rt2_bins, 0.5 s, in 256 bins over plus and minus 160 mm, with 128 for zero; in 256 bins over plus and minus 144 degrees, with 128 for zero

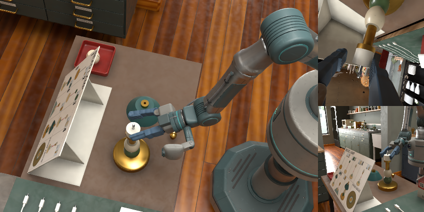R 500 493 984, 62 66 -42, -73 68 0, 60. Base. Camera 187 976 2241, 22 -43 -88, -81 -58 8

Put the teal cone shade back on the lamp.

0 118 122 138 128 128 128 80 128 128 128
